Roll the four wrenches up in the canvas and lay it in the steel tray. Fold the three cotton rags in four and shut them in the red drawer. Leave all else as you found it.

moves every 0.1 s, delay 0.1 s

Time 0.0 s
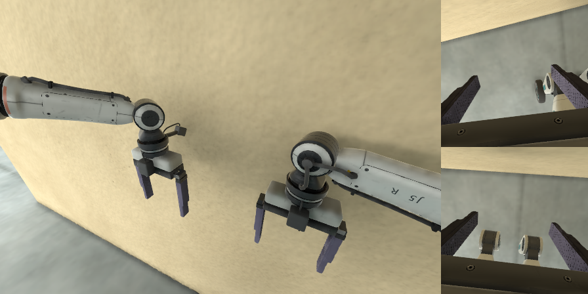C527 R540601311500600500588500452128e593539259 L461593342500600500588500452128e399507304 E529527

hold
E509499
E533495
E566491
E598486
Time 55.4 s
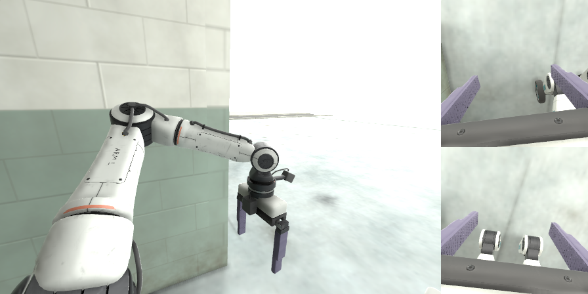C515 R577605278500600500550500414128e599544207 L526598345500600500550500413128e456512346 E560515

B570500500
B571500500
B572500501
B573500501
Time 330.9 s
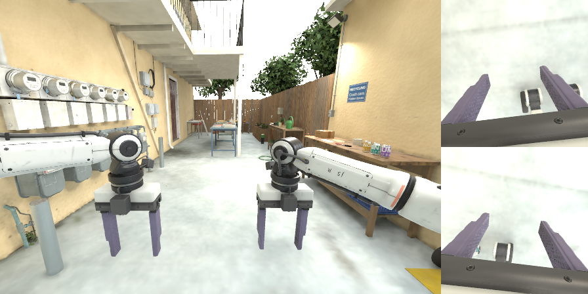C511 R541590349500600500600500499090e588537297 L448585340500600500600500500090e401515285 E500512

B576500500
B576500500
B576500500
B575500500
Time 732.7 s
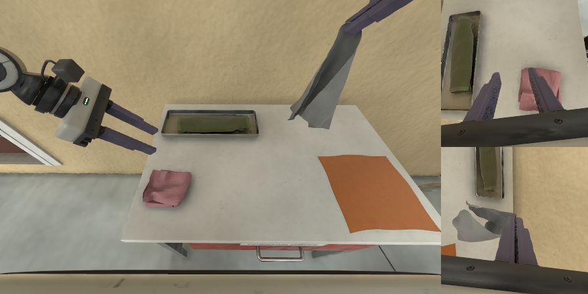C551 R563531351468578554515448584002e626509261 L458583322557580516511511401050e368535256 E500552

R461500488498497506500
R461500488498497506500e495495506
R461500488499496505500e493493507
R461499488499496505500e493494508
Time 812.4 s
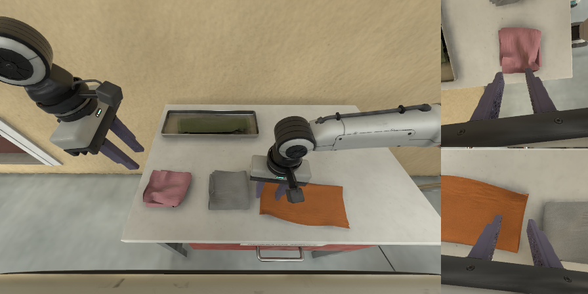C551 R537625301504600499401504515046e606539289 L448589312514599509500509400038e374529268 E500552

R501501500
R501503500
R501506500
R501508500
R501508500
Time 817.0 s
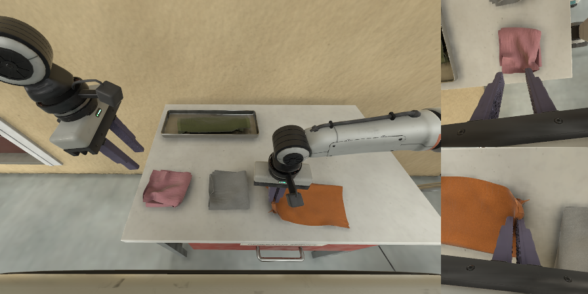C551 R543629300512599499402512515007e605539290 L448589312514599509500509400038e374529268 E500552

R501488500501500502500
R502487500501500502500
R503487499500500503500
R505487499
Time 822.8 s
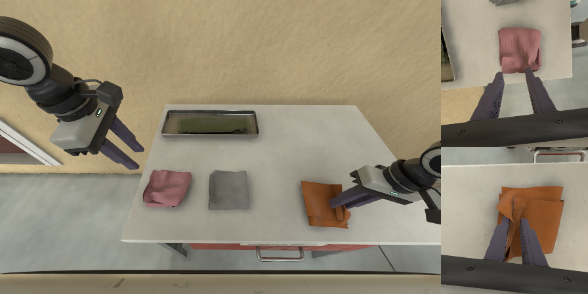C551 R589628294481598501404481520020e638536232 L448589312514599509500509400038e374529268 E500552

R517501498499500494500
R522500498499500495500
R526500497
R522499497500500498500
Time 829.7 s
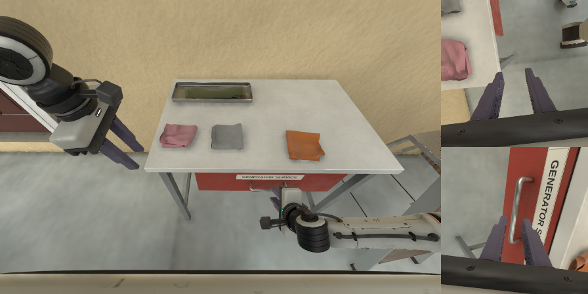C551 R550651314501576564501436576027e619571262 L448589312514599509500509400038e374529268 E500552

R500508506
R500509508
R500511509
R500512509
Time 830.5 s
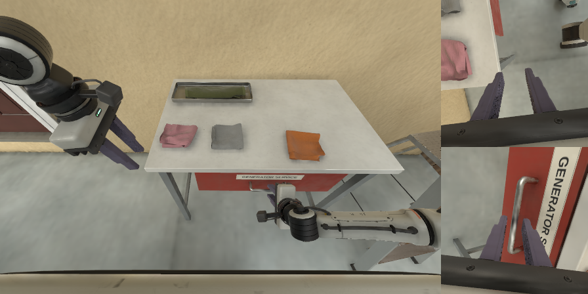C551 R550659320501577564501436577027e616573264 L448589312514599509500509400038e374529268 E500552

hold
hold
hold
R500500500500500500481
hold
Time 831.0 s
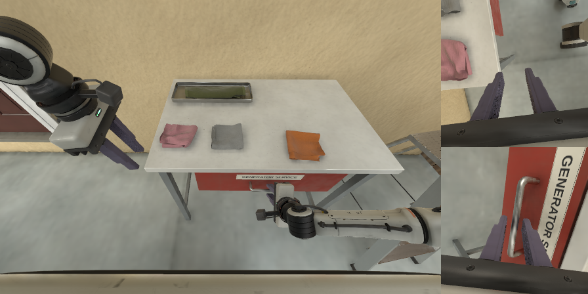C551 R550660321501577564501436577027e615574265 L448589312514599509500509400038e374529268 E500552

hold
hold
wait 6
R500500499500500500494
hold
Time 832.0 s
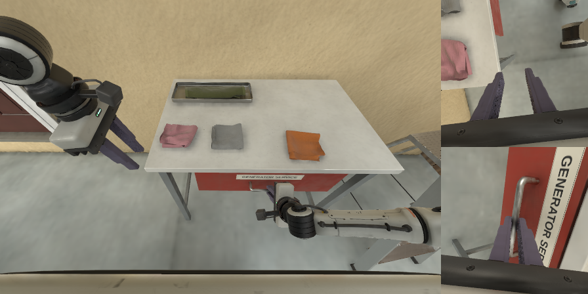C551 R550660322501576565500435576012e615574265 L448589312514599509500509400038e374529268 E500552

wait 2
R500500497
R500500495e500498501
R500500492
R500500488
R500501484
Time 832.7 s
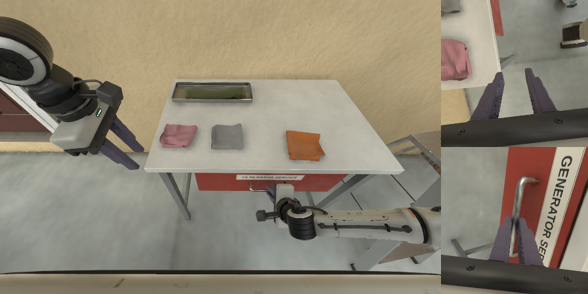C552 R550660321501576565500435576012e615574264 L448589311514599509500509400038e374529268 E500552

R500501481
R500501481
R500501481
R500501482
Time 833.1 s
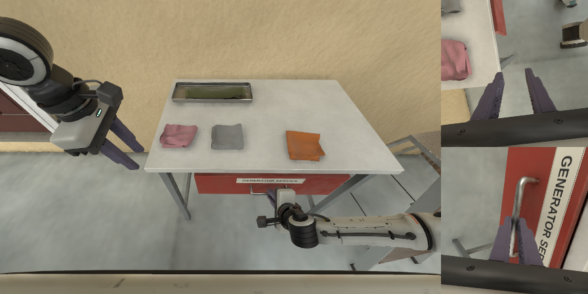C552 R550660317501575566500434575012e615574263 L448589312514599509500509400038e374529268 E500552

R501501482
R501501484
R501501486
hold
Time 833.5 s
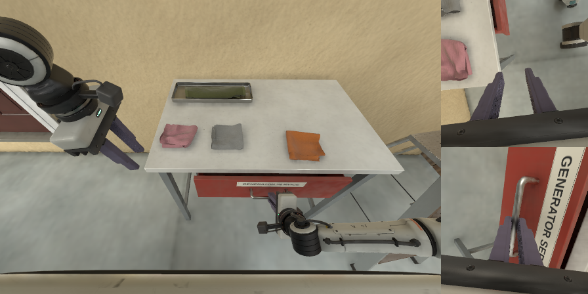C552 R550660314501575566500434575012e616575261 L448589312514599509500509400038e374529268 E500552

hold
hold
R501501487496501500500
R501501482495501500500
R501501477494500500500
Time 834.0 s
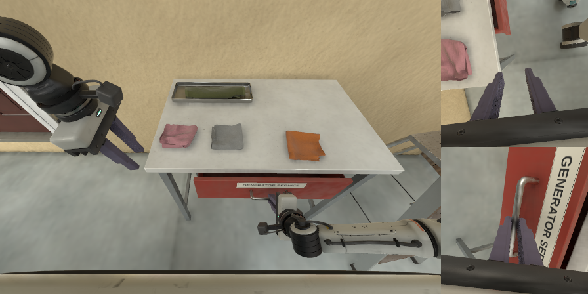C552 R550660312501577564500436577012e616575261 L448589311514599509500509400038e374529268 E500552

R501501474492500500500
R501501471491501501500
R501502469491501501500
R501502468491500500500e504496498
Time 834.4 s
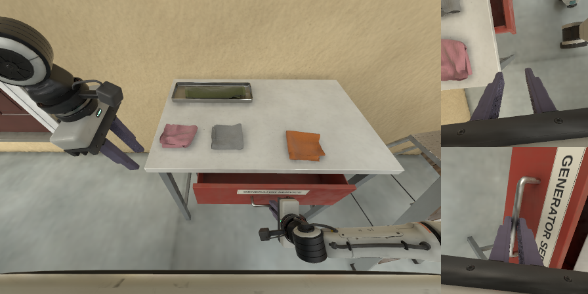C552 R550660304501582557500443582012e618574260 L448589312514599509500509400038e374529268 E500552

R501502468491500500500e504496499
R501502468490501501500
R501503468490501501500
R501503468490501500500
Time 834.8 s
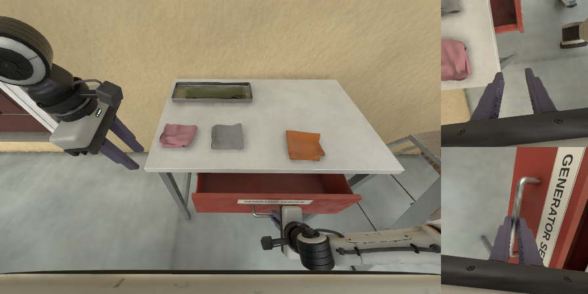C552 R550660294501587549500451587012e619573259 L448589312514599509500509400038e374529268 E500552

R501503467490501500500
R501503467490501500500
R501503467490500501500
R501504467490501501500
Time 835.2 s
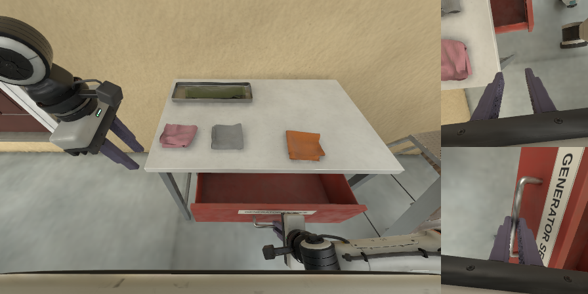C552 R550660285500591540500460591012e620572258 L448589312514599509500509400038e374529268 E500552

R501504466490501500500
R501504466489501500500
R501504466489501500500
R501504468490501500500e502499499
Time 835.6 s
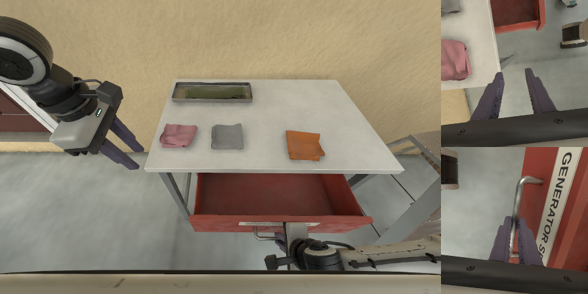C552 R550660276501595532500468595012e621573256 L448589312514599509500509400038e374529268 E500552

R501504469490501501500e502497500
R501505474491501501500e502498499
R501505478492501500500
R501505482
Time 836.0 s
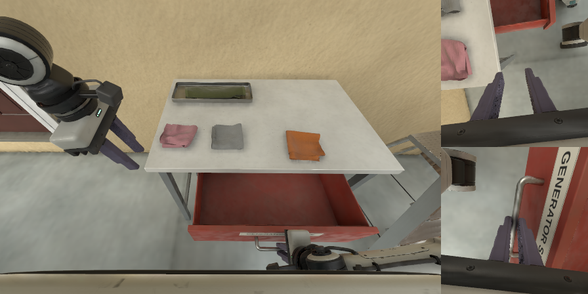C551 R550660269501597525501475597012e621572257 L448589312514599509500509400038e374529268 E500552

hold
hold
hold
R501503493
R500501496496500501510
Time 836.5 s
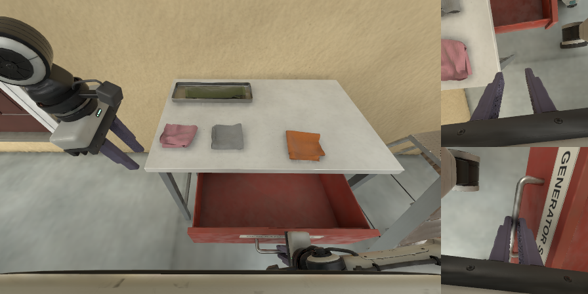C552 R550660268501597524500476597012e621572257 L448589312514599509500509400038e374529268 E500552

R500500496496500504509
R501499496497500508500
R501496495498500510500
R500494498498499510500
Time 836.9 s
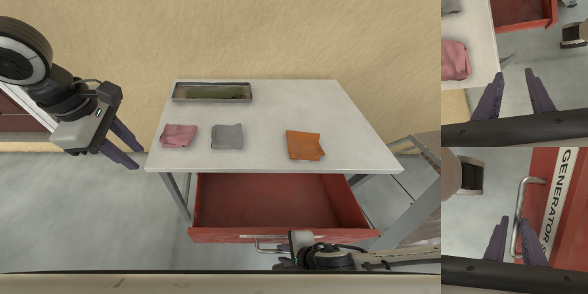C551 R550659267492598521502480598022e626567253 L448589312514599509500509400038e374529268 E500552

R500493498497499510500
R501492498498499510500
R502490498498499510500
R502490498498499510500
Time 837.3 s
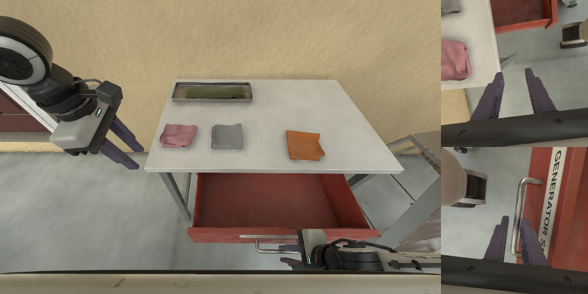C551 R550656266477596517503483599021e632557246 L448589312514599509500509400038e374529268 E500552

R503490498497499510500
R505490497496498509500
R507489497496498509500
R509488496496499509500
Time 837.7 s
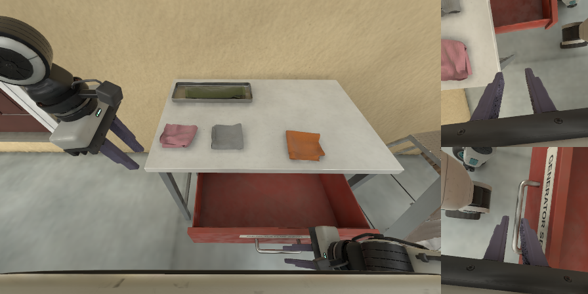C551 R552652265464593512503488599021e635549240 L448589312514599509500509400038e374529268 E500552

R510487497496499509500
R510486498496499509503
R511485498494500507500
R511483499493500504500
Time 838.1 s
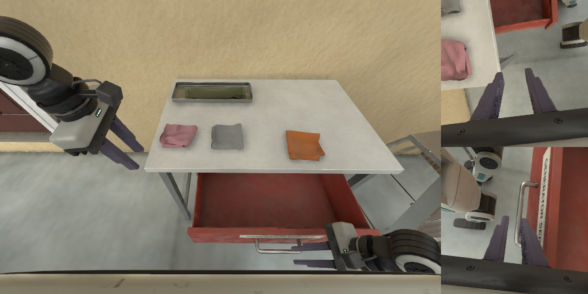C551 R557645264452587505503496600021e638538229 L448589312514599509500509400038e374529268 E500552

R511481500491500503500
R512479502490501502500
R512478504490501502500
R511479504491501502500
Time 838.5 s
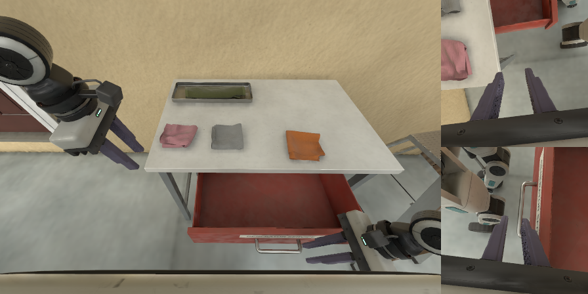C551 R562636265449585494504510599024e638534224 L448589312514599509500509400038e374529268 E500552

R508482504493501502500
R506487503495500501503
R503493501
R501498501499500500500
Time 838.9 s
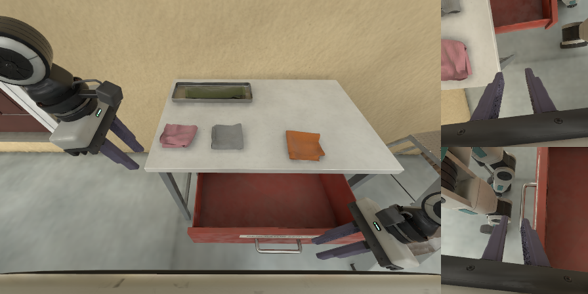C551 R565630266447584487504517598024e638533223 L448589312514599509500509400038e374529268 E500552

hold
hold
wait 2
R501497507499502498500 L502501504500497500500
R503492515497505496503 L503502508499493500500
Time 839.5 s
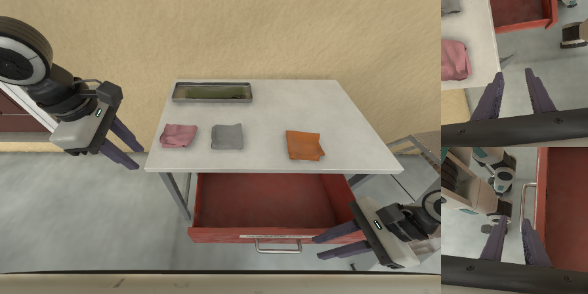C551 R565630266447584487505518598027e638534224 L448589312514599509501509400038e374529269 E500552

R504488524495508495500 L505503513498489501500
R504486529493510494504 L507503516498487501500
R505484533492510492500 L508504518498485501500
R505483535492511492500 L507505519498483500500
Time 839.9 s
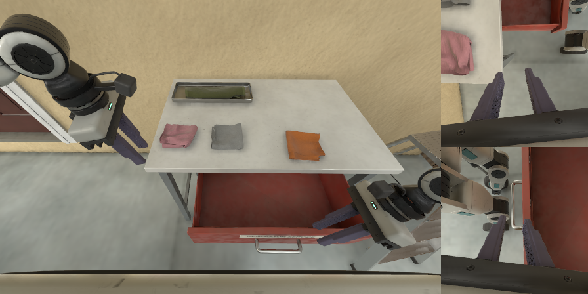C551 R566625275452587487517524596031e638535229 L450590317512599508515507401038e377529273 E500552

R505484535492512492500 L508506519498483500500
R505487533492512491504 L508506519498483501500
R504490533492512491500e492503536 L508506519498483501500
R504491532492512492500 L508507519498483501500
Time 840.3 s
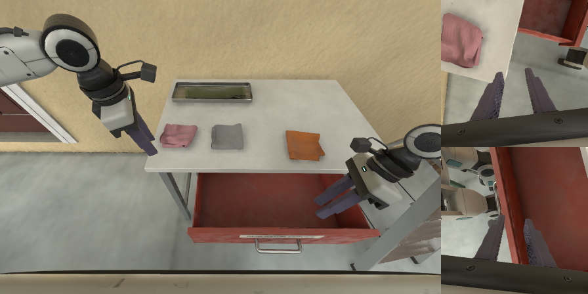C551 R569618292462591482539533586035e635539246 L454592326508599507543503410038e385529283 E500552

R504493533495513492500 L509507519499484501500
R503495533499515492503 L509508519500484501503e515498513
R502495533501515491500 L509509518501484501500
R501495532500515491500 L508508519501484501500
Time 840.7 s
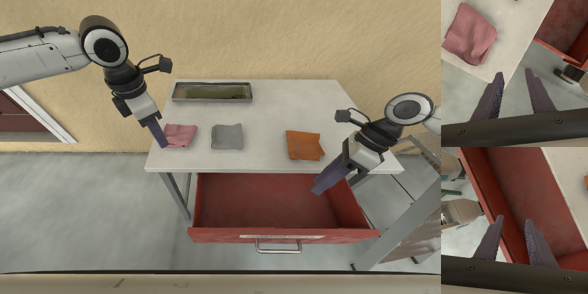C551 R571615307470594484560532573038e632539257 L458596334505600507564502423038e393529289 E500552

R500497532500515492500 L508509519501484501500
R499497531500515492500 L509510518501484500500
R499497530500515491500e486496524 L509511518501484501500
R499497530501515491503e485494524 L508511518500484501500
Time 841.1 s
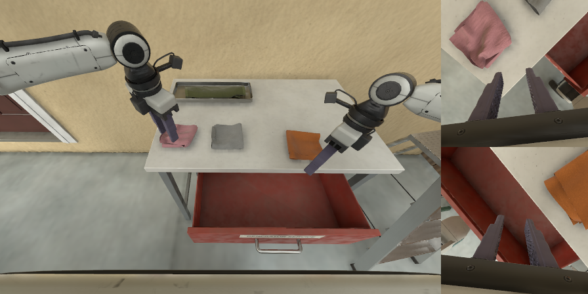C551 R571613319478597488576525560038e628539265 L461599341502600508579504438041e398530293 E500552

R499498529501514492500 L508511518500484501500
R499499527500514492504 L507512518501484501500
R499500526500515492500 L507511518501484501500
R499501526501516493500 L507511517501484500500
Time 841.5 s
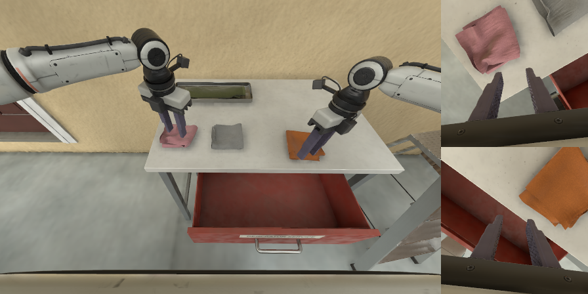C551 R571612333490599492592512538042e619538278 L465605350497600508593506462041e409533299 E500552

R499502525502515493500 L507511517502485500500
R499504524503515494500 L506512517502486500500
R499506524503516494500 L506512517502486501500
R499508523503516494500 L506512516502485501500
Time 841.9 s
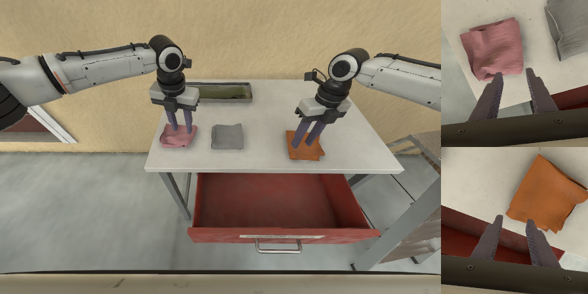C551 R571614344499600496599502515042e611538285 L468610358495599509599507485041e417536302 E500552

R499509520503514494500 L505511515502486500500
R499509517503513495500 L504510514502488500500
R499508514502511496500e486499510 L503508512501491500500
R500506510501508497500 L502507508501493500500
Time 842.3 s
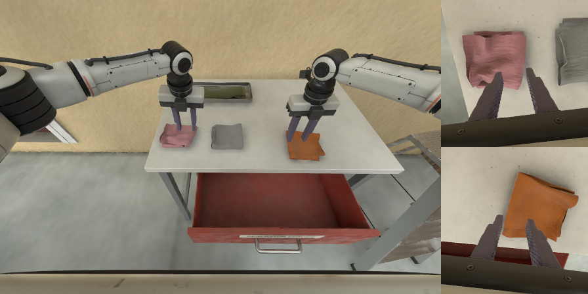C551 R570617352506600499600494494042e604539290 L470615364492599510600507505041e425539304 E500552

R500502506 L501504504501496500500
R500501501501501500500
R500500500501500500500
hold
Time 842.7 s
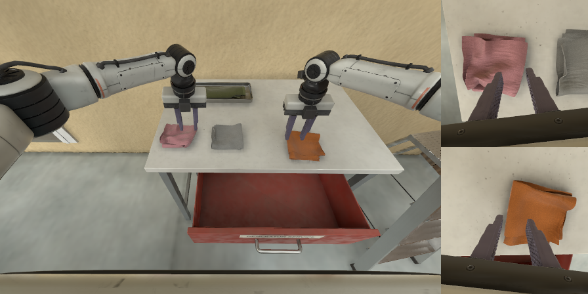C551 R570619354508600500599492488042e603539291 L470616366492599510599507510041e426540304 E500552

hold
hold
L500499501
hold
hold
